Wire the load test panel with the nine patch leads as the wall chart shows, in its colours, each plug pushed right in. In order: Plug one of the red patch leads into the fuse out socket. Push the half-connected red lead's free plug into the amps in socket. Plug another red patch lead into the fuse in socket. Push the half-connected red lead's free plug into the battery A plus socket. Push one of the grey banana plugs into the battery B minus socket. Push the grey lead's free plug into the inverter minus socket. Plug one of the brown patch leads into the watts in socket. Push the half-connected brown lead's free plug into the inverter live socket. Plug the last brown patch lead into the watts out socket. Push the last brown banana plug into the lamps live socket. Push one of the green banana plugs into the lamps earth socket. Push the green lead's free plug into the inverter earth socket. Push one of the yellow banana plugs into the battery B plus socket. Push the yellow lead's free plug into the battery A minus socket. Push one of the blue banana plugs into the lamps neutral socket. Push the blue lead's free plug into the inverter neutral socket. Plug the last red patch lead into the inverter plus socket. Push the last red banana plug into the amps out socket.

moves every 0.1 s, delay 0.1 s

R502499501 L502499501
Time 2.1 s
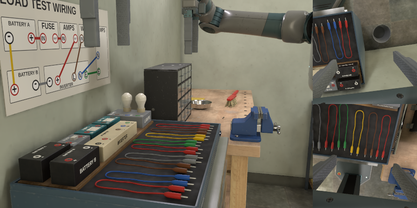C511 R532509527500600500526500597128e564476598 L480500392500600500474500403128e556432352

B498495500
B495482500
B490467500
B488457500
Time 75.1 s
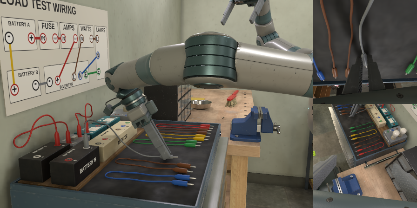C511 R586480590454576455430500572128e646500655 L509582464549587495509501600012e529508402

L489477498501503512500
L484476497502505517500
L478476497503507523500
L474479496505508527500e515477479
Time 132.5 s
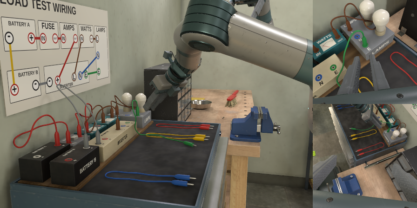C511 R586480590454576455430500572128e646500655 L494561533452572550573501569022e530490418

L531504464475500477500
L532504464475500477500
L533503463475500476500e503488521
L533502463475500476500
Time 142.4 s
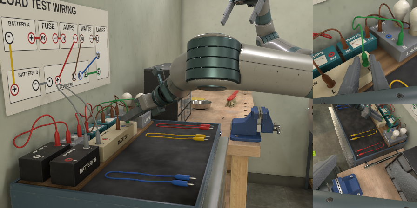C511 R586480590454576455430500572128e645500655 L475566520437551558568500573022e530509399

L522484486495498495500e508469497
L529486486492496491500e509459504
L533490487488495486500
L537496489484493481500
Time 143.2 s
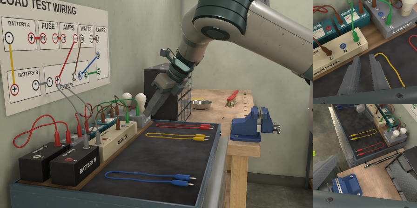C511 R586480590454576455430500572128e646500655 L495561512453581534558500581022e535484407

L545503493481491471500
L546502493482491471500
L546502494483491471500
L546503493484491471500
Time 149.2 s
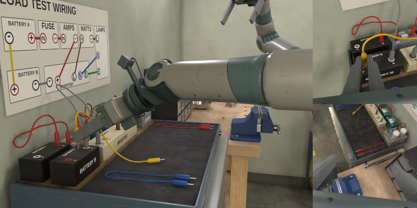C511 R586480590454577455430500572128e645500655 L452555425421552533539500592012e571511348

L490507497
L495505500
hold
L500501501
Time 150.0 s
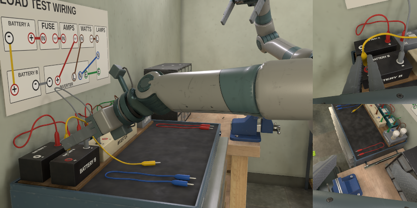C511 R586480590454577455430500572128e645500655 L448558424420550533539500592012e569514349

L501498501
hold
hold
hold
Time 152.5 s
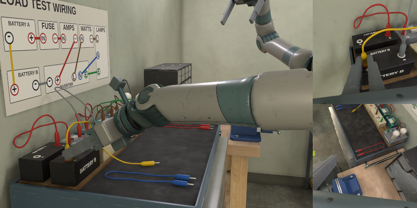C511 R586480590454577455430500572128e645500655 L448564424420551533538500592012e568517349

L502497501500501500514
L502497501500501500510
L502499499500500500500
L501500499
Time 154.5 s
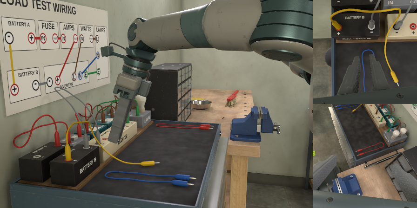C511 R586480590454577455430500572128e646500655 L476559437473596503512500599022e553492370

L531508523498489467500
L530510522499488467500
L529514521500489468500
L527518521501489469500
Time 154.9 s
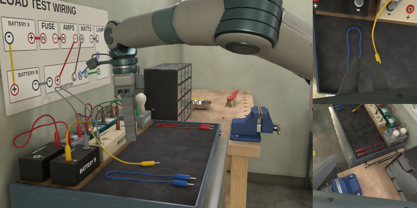C511 R586480590454577455430500572128e646500655 L486562445512599500499501600022e542490386

L524520519502490472500e476522535
L520519516502492477500
L516515512502494483500
L512511508502496489500
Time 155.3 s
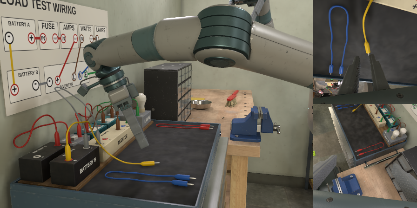C511 R586480590454577455430500572128e646500655 L493569452542591504488501599022e534497397

L508507505501498494500
hold
L502501501500500499500
hold
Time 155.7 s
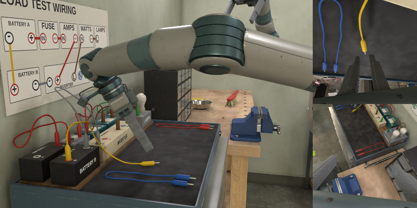C511 R586480590454576455430500572128e646500655 L496572454549587507485501599022e532500400

hold
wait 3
L501499498
hold
hold
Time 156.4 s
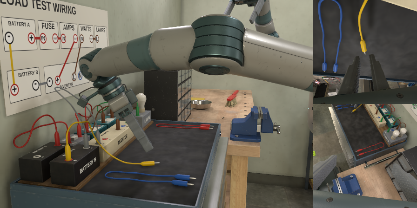C511 R586480590454576455430500572128e646500655 L495572454549587507485501599022e531501400

hold
L501504499
L501509499
L501517499
L501522499
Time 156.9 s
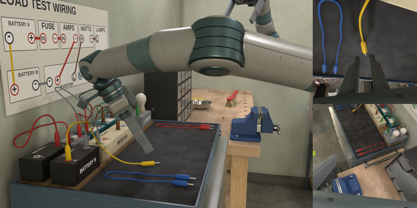C511 R586480590454576455430500572128e646500655 L495574454549587507485501599022e531501400

L501523499
L501520499
L501514499
L502509499
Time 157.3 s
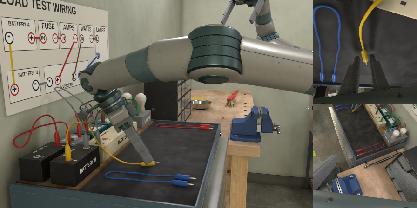C511 R586480590454577455430500572128e646500655 L495581454549587507485501599022e530505400

hold
L501501499
hold
L500500499500500500479
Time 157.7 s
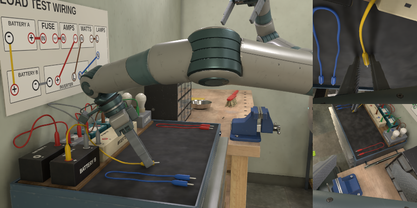C511 R586480590454576455430500572128e646500655 L496583454549587507485501599022e530506400

hold
hold
hold
hold
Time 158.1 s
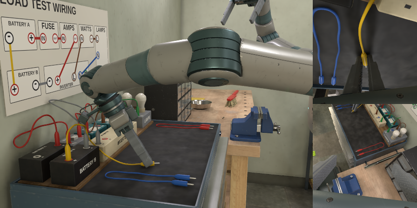C511 R586480590454576455430500572128e646500655 L495583453549587506485501599012e530506400

hold
hold
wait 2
L501495499
L501490499
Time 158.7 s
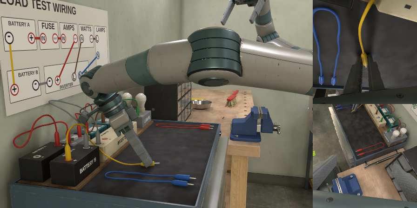C511 R586480590454576455430500572128e646500655 L495583453549587506485501599012e530506400

L497481498500501503500
L493473496500503506500
L485463494499507511500
L478455492499510515500e508469503
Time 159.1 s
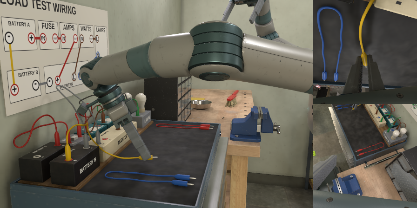C511 R586480590454577455430500572128e646500655 L494577453545589506487500599012e531503399

L469450490499513521500
L463447488499516525500
L459445487500517528500
L457444487502518529500
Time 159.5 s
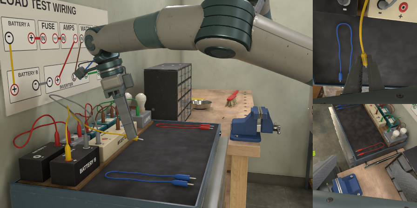C511 R586480590454576455430500572128e646500655 L483560450523597499503500600012e535492398

L456444488504518530500
L456445489506518530500
L455448487507518529500e519489474
L453452485509518528500e517497472
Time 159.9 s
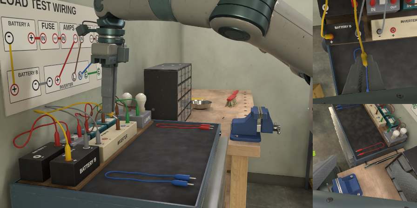C511 R586480590454576455430500572128e646500655 L468541446488599502524501597012e541484392

L450460481511519528500e515508468
L447469478512518528500e512519466
L446482475514518527500e510530465
L447493474515518526500
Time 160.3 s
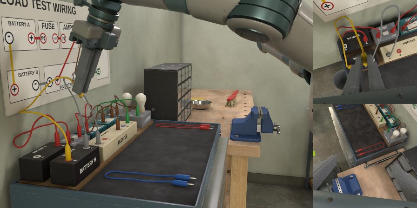C511 R586480590454576455430500572128e646500655 L450528440460589520545500589012e547485382

L452508476517518525500
L458520480518518524500
L468533485517516522500
L476542488516513519500
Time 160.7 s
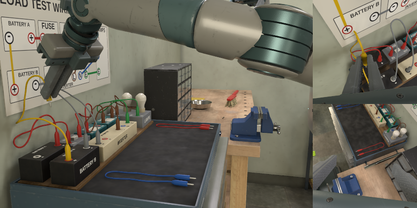C511 R586480590454576455430500572128e646500655 L434531432445570546563500577012e549499371

L484547492513510514500
L489547495510507510500
L494542498506504506500
L496535500503502503500
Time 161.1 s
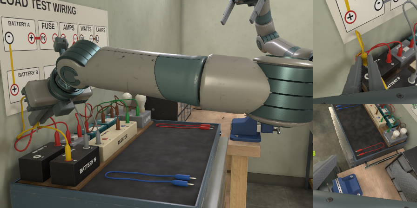C511 R586480590454577455430500572128e646500655 L428547429441553561572501569012e550517365

L499526501
L500519501
L501513501
L500508501
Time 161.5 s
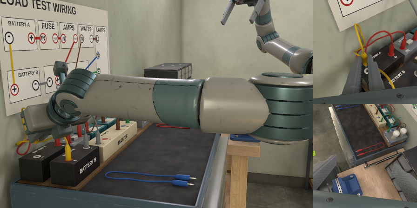C511 R586480590454577455430500572128e646500655 L427556429441551563573501568012e549524365

hold
hold
hold
hold
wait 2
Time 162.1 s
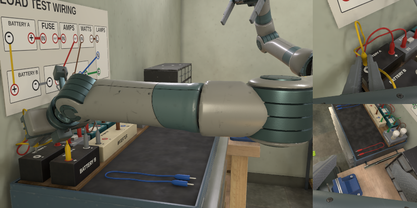C511 R586480590454577455430500572128e646500655 L427558430441551563573501568012e549525365

L502499501
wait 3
L501500501
L501502501
L501506501
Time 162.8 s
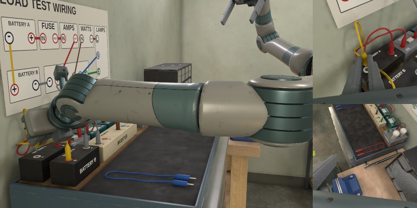C511 R586480590454577455430500572128e646500655 L427558430441551563573501568012e549525365

L501508500
L501511500
L501512500
L501513500
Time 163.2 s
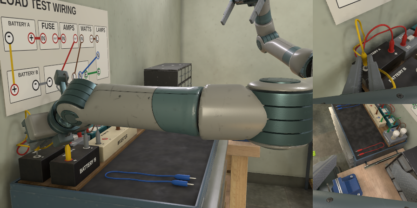C511 R586480590454577455430500572128e646500655 L427560430441551563573501568012e549526365

L501515501
L501515501e497503503
L501513501
L501513501
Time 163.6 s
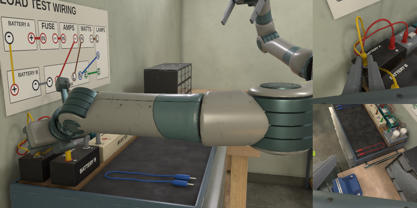C511 R587480590454576455430500572128e646500655 L427563430440549563573501569012e549528365

L501509501
L501503501
L501498501
L501497501
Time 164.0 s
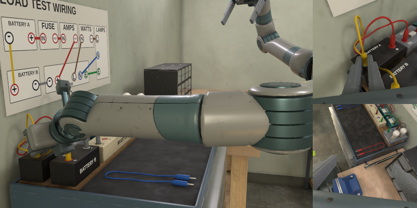C511 R587480590454576455430500572128e645500655 L427564430440549563573501569012e549528365

hold
hold
hold
L501496501500500500514
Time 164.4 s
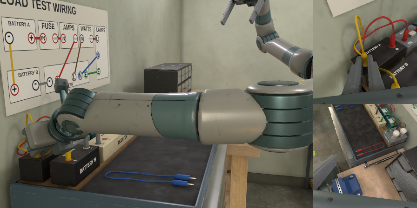C511 R586480590454577455430500572128e646500655 L427564430441551563573500568012e549527365

L501496501501500500510
hold
hold
L502499498
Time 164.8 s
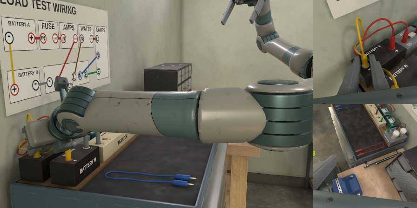C511 R586480590454576455430500572128e646500655 L427563430441550563573500568022e549527365

L504496496
L509490494499500500500
L514484491498499499500
L522478489495498496500
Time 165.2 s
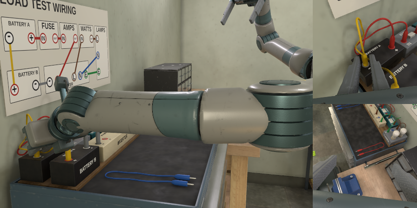C511 R586480590454577455430500572128e646500655 L427563429441550563573500568022e550526364

L530472488492497493500
L540472491488495488500
L548475494485493484500
L555482498482491480500
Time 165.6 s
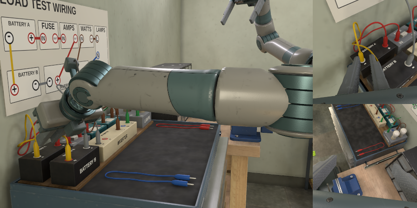C511 R586480590454577455430500572128e646500655 L436555426443559557571500571022e556518359

L559488501479490477500
L564495503479489474500e496463513
L567501503479489473500e491465518
L569505502480489472500e490468520
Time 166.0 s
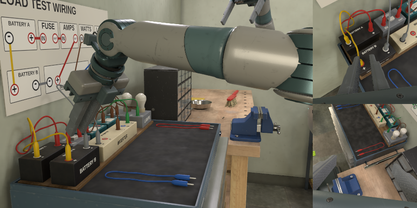C511 R586480590454577455430500572128e646500655 L455550426455582535562500578022e558506359

L571507503480489471500e486472524
L572508504481489470500e484475526
L572508505482489470500e483478528
L570511505484489469500e482483528
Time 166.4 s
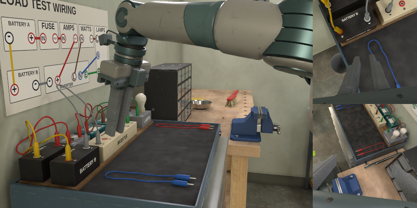C511 R586480590454577455430500572128e646500655 L479552427481598510551501586022e556497365

L568514506485489469500
L563520506487490469500
L557528506488490470500
L548532505491491473500
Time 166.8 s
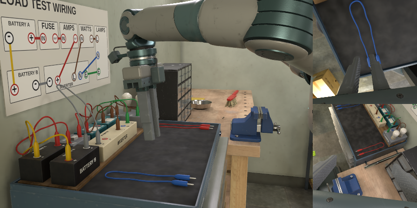C511 R586480590454576455430500572128e646500655 L501557429515599492539501592022e550492372

L539534504493493477500
L529529503495495483500
L521522502497497489500
L513513502
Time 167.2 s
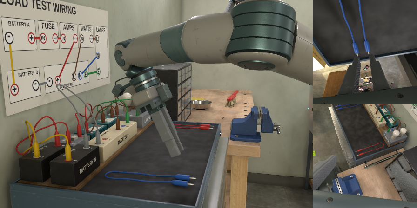C511 R586480590454577455430500572128e646500655 L515568430543589485531501595022e544497378

L507506501500499498500
hold
hold
hold
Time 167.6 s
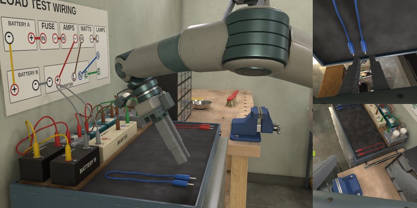C511 R586480590454576455430500572128e646500655 L518572431547587485529501596022e543499378

hold
hold
hold
L500500499
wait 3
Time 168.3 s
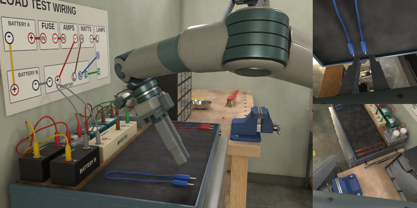C511 R586480590454576455430500572128e646500655 L518572430547587485529501596022e543499378

L501503500
L501509500500499500500e497501504
L502516500500498499500
L501521500
L501522499
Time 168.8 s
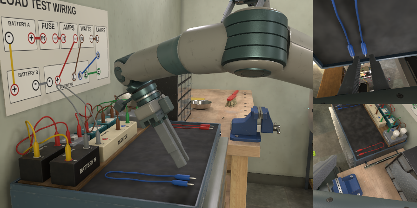C511 R586480590454576455430500572128e646500655 L518575431548587486528501596022e543500379

L501519499500499500500
L501514499
L501509500
L501505500
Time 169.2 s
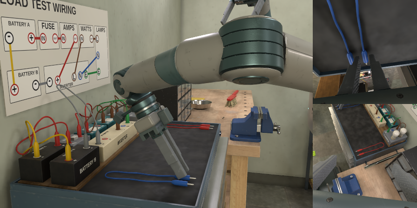C511 R586480590454577455430500572128e646500655 L518582431549586486527501596022e542503379

hold
hold
L501499499500500500479
hold
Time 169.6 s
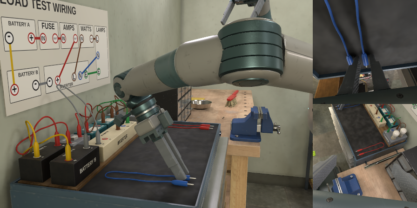C511 R586480590454576455430500572128e646500655 L518583431548586486527501596022e541504379

hold
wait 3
L501495500
L502491502500500501500
L502485508501501503500
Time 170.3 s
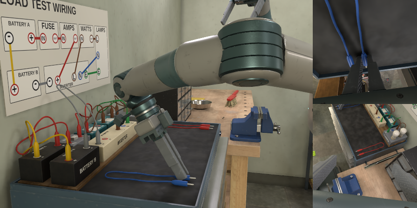C511 R586480590454576455430500572128e646500655 L518583431549586486527501596012e541504379

L504482516502503505500
L505479529503505509500
L507478542504508512500e498478514
L509480556506510516500
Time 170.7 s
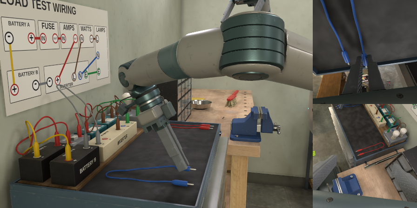C511 R586480590454577455430500572128e646500655 L519577435543589486529500596012e542500380

L510483567508512519500
L511486574510513521500
L512487578511513521500e491478533
L512487579513513521500e491479537
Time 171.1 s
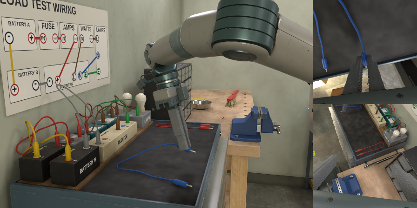C511 R586480590454577455430500572128e646500655 L521572457522597488542501591012e540492387

L512487580514513521500e492478539
L512486581515514520500
L512485581515514520500
L508483579516514519500
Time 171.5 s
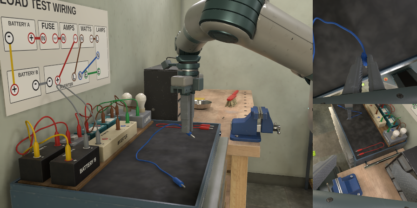C511 R586480590454577455430500572128e646500655 L525567484496600501555501583012e537484400

L501480575517514519500e495489535
L488474568518514518500
L476469560519514517500
L461463552519514517500
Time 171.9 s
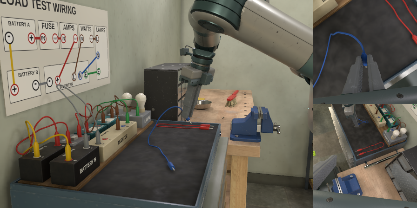C511 R586480590454576455430500572128e646500655 L526561510476595520568501573012e535480413

L449459545520513516500e495514493
L441458541520513516500e494518489
L437460539521513515500e492524490
L435465540521514515500e489530493
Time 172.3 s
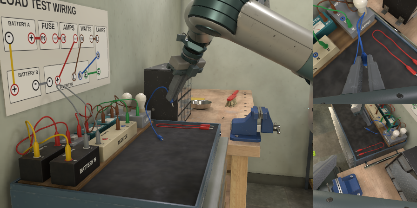C511 R586480590454576455430500572128e645500655 L511549527465583545579500561012e534483412

L433472539522513514500e487536498
L434483537520512512500
L437496534518510510500
L446511528514508508500
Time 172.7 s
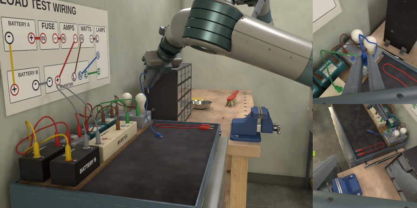C511 R586480590454576455430500572128e646500655 L489539542463564568588500548012e530493412

L456523522511506506500
L470533513e490536512
L481538506504502502500e492530511
L490538501
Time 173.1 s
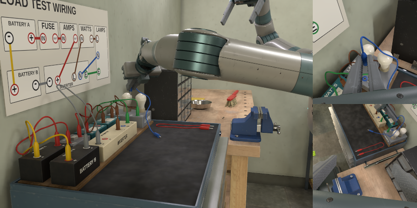C511 R586480590454577455430500572128e646500655 L474545551466552579592500540012e525507417

L496533498
L499526498
L501520497
L501514498
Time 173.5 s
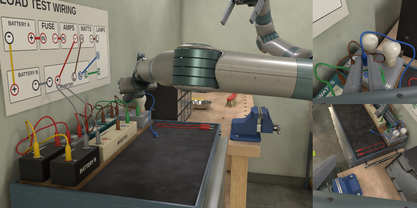C511 R586480590454576455430500572128e646500655 L471556551466550580592500539012e524514418

L502509498
hold
hold
L501500499
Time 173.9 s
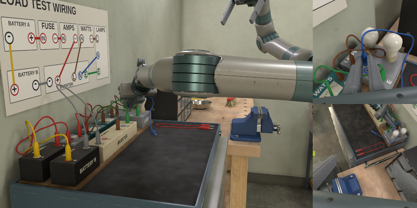C511 R586480590454576455430500572128e646500655 L471560551466550580592500539012e524516418

hold
hold
L501501499
L501502499
